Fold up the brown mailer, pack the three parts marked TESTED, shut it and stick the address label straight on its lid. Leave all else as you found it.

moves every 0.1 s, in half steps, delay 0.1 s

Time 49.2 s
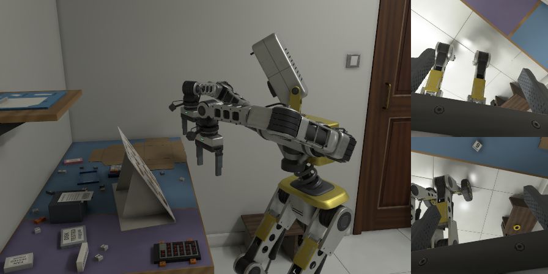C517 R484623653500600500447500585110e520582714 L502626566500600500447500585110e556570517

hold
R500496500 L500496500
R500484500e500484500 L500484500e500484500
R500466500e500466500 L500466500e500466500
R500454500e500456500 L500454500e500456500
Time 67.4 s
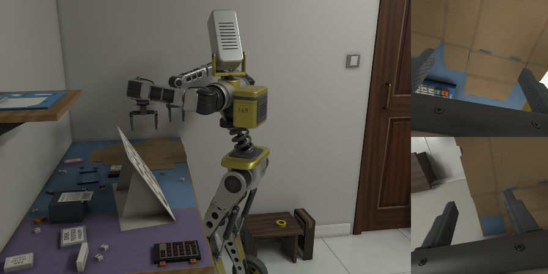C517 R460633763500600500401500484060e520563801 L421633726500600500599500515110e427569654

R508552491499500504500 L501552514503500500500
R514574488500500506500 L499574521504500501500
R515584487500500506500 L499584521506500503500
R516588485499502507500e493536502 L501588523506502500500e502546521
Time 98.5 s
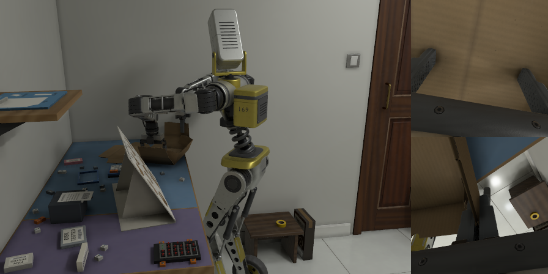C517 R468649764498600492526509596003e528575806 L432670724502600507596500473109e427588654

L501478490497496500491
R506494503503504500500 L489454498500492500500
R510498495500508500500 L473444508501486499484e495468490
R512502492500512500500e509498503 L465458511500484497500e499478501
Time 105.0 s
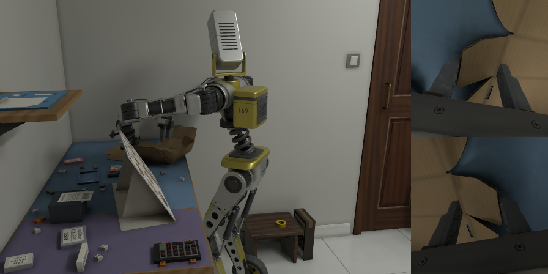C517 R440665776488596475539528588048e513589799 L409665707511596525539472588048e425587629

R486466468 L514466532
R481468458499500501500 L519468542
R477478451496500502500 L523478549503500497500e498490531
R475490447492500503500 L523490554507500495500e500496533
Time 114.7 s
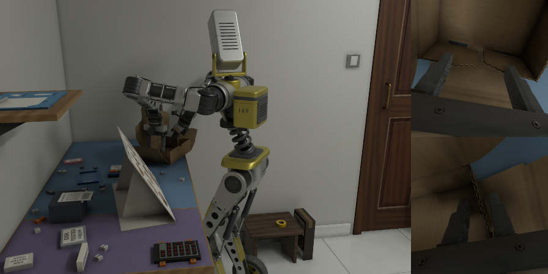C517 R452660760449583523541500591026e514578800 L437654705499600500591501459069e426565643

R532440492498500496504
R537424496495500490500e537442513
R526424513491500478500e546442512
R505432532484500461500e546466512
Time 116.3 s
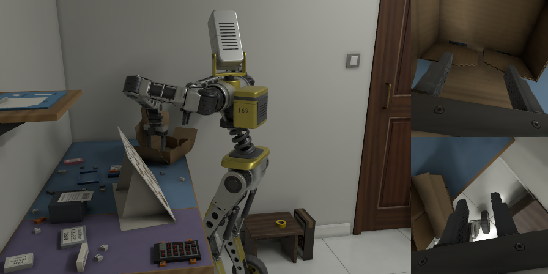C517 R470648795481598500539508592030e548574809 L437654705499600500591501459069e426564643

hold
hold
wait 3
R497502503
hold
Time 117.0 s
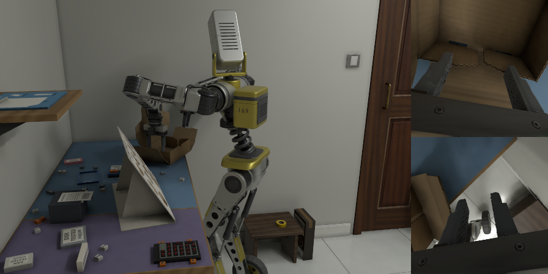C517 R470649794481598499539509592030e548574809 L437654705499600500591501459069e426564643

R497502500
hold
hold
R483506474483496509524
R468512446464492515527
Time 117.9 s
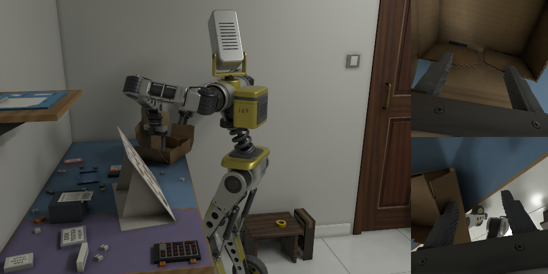C517 R462650779467586462527548583057e547581809 L437654706499600500591501459069e426564643

R463508428450492522500
R469508433453492522500
R477510440465494517500
R484510450481496509500
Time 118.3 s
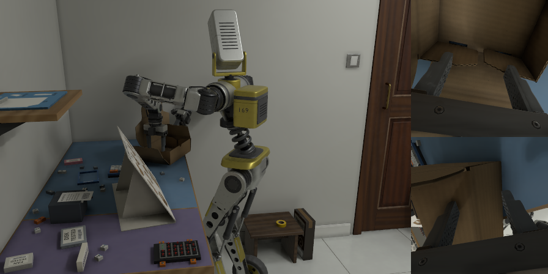C517 R455652765459563435514575564057e544589808 L437654706499600500591501459069e426564643

R490508464510500495500
R494508478535506483500
R494510486548510484500e459426503
R495512493550510487500
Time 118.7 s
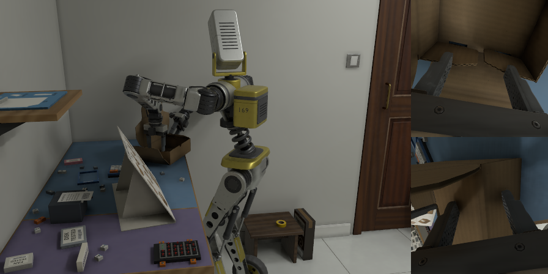C517 R453654757460570441518569570057e537584808 L437654706499600501591501459069e426564643

R496512496549510491500
R497514497549512494500
R499518499548512501500
R497522500543512507500e463504487
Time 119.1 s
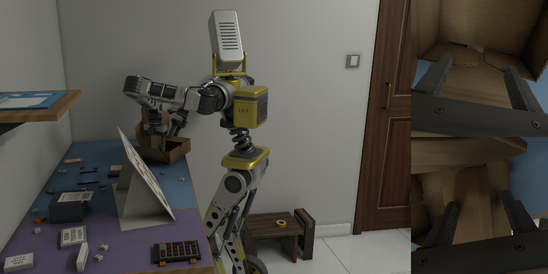C517 R452656755461587469526543587057e527573805 L437654706499600501591501459069e426564643

R496530502537510516500e484552499
R496540502529508527500e507586504 Le499508504
R499538510529510527470
R506524522537520510500
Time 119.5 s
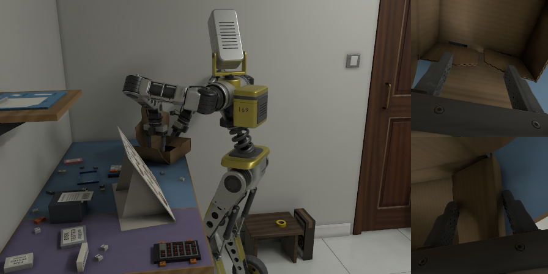C517 R452663755446584499529519594057e523585804 L437654706499600501591501459068e426564643

R507510528539526496460
R506506522531522493490
R505508521522516494490
R505510521513508495490
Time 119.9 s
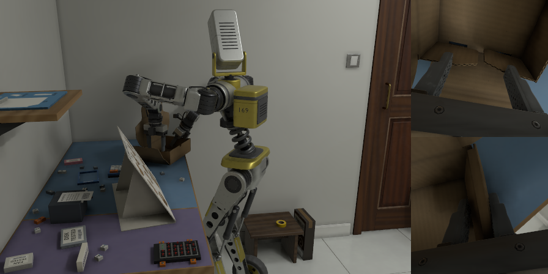C517 R453665758447581525542499591026e515588800 L437654706499600501591501459068e426564643

R504512520508506497490
R502512518507506495490
R503518517507506495490
R502526515507506495490
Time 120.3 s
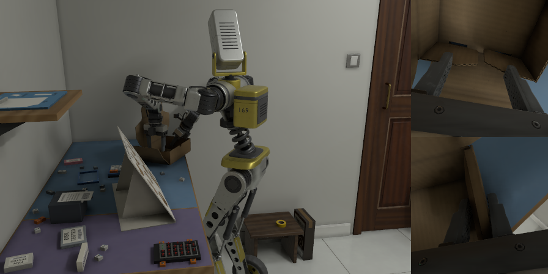C517 R454664759447580528543497590021e515589800 L437654706499600501591501459069e426564643

R502536515507506493490e483510489
R502546515507506493490
R503550514507506493490
R503544514507506493490
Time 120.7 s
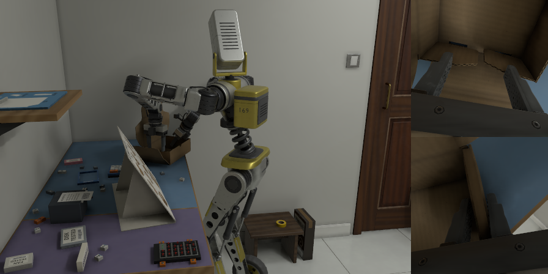C517 R453666759446579528543497590020e514589799 L437654706499600501591501459069e426564644

R503542514505506491494
R503544514
R503544514
hold
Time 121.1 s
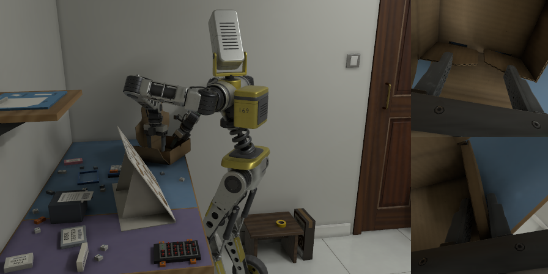C517 R454667759447580527543497590020e514589799 L437654706499600501591501459069e426564643

hold
hold
R502536515508508497510
R502522515508508497504
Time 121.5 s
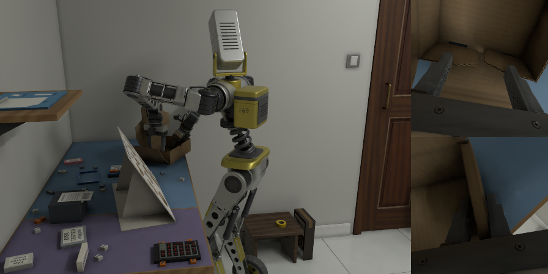C517 R454667759448581528543497590030e514589799 L437654706499600501591501459069e426564643

R500514511
R499512510507504501500
hold
hold
R498508511506504503486
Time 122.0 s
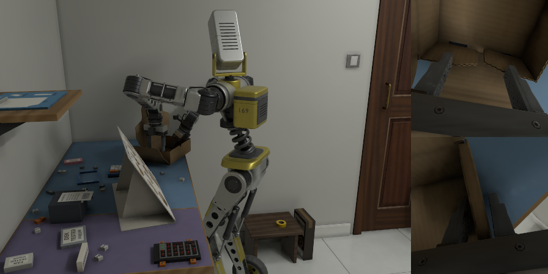C517 R454667759450582529544495590026e513589799 L437654706499600501591501459069e426564643

R499502510506504503483 L501514496
R499500513507504501500 L501488496
R498498511 L501456493499494499496
R492498506507498501500 L498436485501468501500
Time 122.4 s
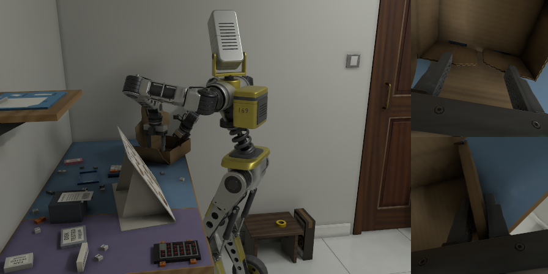C517 R454666760450581529544496590016e514589800 L438652705500600500592500460070e427562642

R487500502507492501500 L495438470503442503492
R484504499506486500500 L493452458504422504500e511460447
R479504497503482500500 L495464452504410504492e514462447
R477504495503480500497 L499470448504406504500e516468444
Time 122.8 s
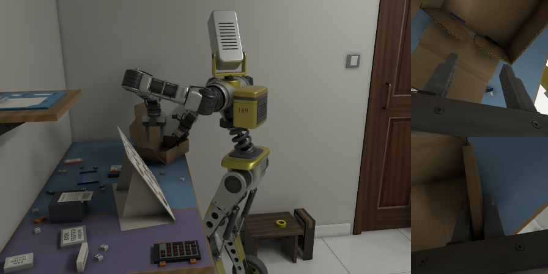C517 R452666760447581527538494592011e514588800 L437640699497600502600503498057e428555633

R476504494503480500506 L502472442504404504493e518474440
R476504491503480500500 L502478433507404504500e516496424
R478502491503480500500 L500490424510404504493e516522406
R481502491503482500500 L497504410513408504500e524552386
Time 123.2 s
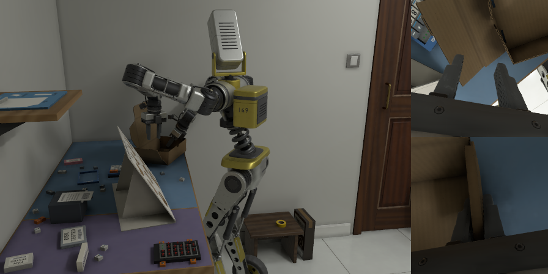C517 R446666758444581519523494597011e513586799 L437633684491600504570504572035e433553613

R483502492501486501500 L492514403514414505495e536576373
R490502496 L488516413513430507500e546568392
R497504500501498501507 L485518434510450504500e545554419
R499508501 L489532465507474501500e527542457
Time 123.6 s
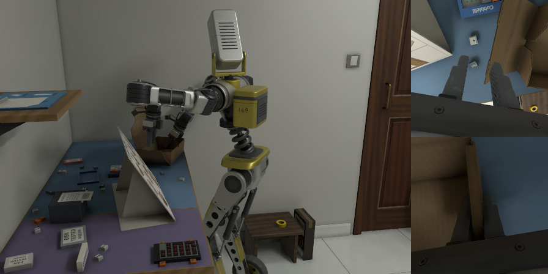C517 R443666756443581514515493599011e512585799 L436636666485599507523497597030e440564593

R499514501 L497548489504492501500e506532484
L500554500503500500500e497530497
L499548501503500500500
R501514501 L497528500503500500500
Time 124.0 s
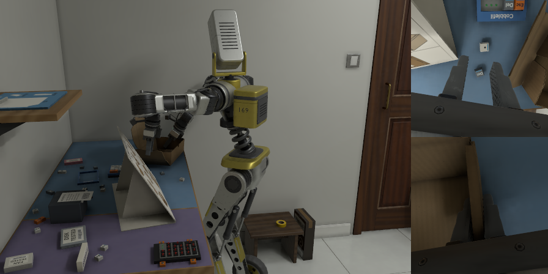C517 R443666756442580514515493599011e512585798 L435644662484598509511492599030e443572587

L499510501
hold
hold
hold
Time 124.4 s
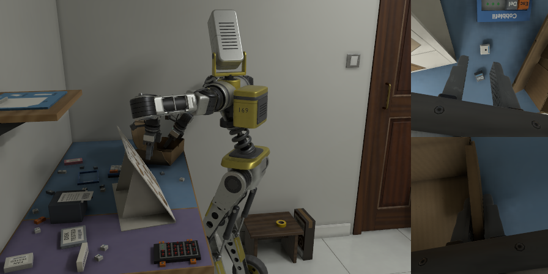C517 R443666756442580515515493599011e512585798 L434648662484598511511491599030e443574587

hold
L499500501
L497500503
hold
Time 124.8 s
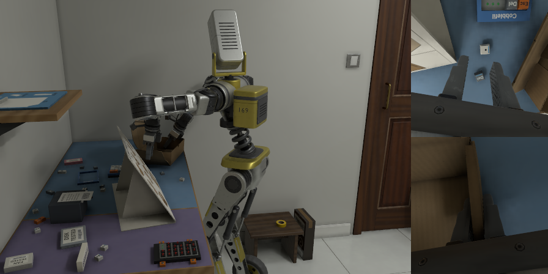C517 R443666756442580515515493599011e512585798 L434648662484598511511491599030e443574587

hold
hold
L490504526515514498521
L484508553532526495527
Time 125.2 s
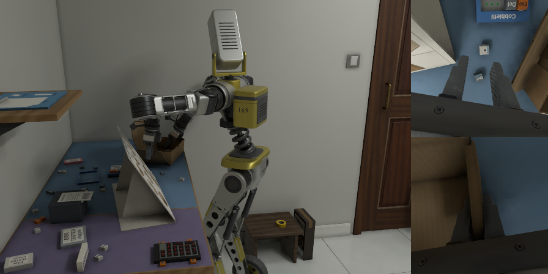C517 R443666756442580515515493599011e512585798 L434648663484598512513490599030e443574586

L488510568544526491500
L501510578552522488500
L509510582555514488500
R500514500500498500500 L514516584555510488500
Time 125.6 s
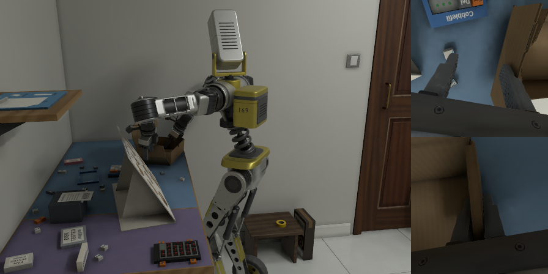C517 R443666757443580515515493599011e512585798 L433650678496588547528455585057e444578585

L516510577552510488500
L515506566546510488500
R500512500 L514506562541508491500
L512508560537506493500
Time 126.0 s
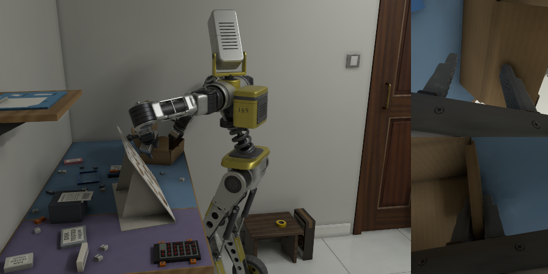C517 R443666757443581515515493599011e512585799 L436652692506567574528428564057e442582588

L509508546521502495500
L502506527500500500500
L498504514486498503500e467454538
L495504506480496504500e469448539
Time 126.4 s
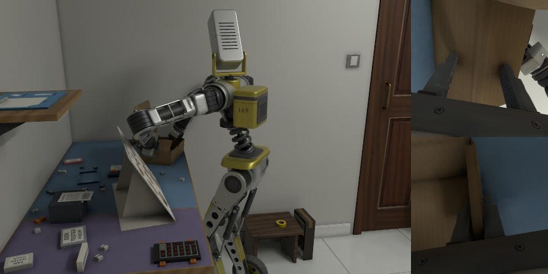C517 R443666757443581515515493599011e512585799 L437653702509556582527419553057e437585595

L494504503480498504500e479462532
L493504505479498505500
L489508506471494511500
L483510509458490519500
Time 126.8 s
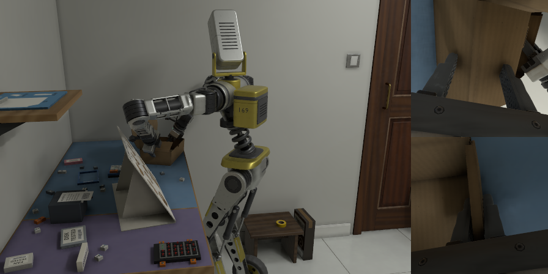C517 R443666757443581515515493599011e512585799 L437653703506568573528429564057e433582600

L478512512453486524500
L476514511454486529500
L476520508459486533500e471494590
L478526506465484538500e475498594
